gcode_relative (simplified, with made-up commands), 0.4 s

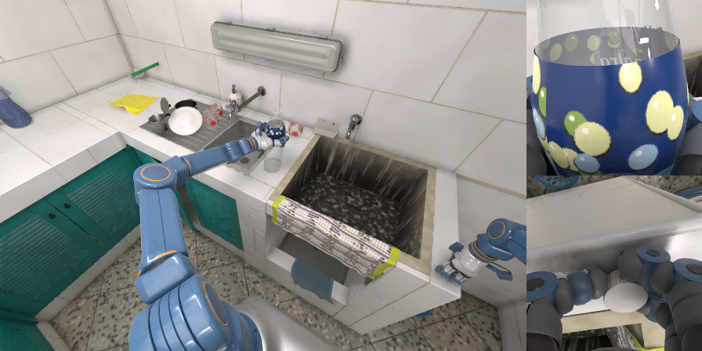R 572 -349 885, -1 5 -100, -97 25 3, 13, tips 0 -16 106, 17 12 106, -21 26 110. L 699 364 1063, 92 -40 -3, -40 -92 -1, 63, tips 0 44 116, 16 -42 117, -15 -42 117. Camera 49 41 1580, 59 35 -73, 52 -86 0

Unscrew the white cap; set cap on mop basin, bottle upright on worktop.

T1 G91 G1 X0.0 Y0.0 Z0.0 A0.0 B0.0 C0.0 S13.6
T1 M100 (thumb) 1.0 -3.7 1.1
T1 M100 (index) 9.0 -2.5 -1.9
T1 M100 (middle) -12.5 10.5 5.5
T2 G91 G1 X-0.5 Y-0.5 Z-0.2 A0.0 B0.0 C0.0 S62.0
T2 M100 (thumb) 0.0 17.6 3.6
T2 M100 (index) 0.5 -13.0 2.3
T2 M100 (middle) -1.0 -13.6 2.6
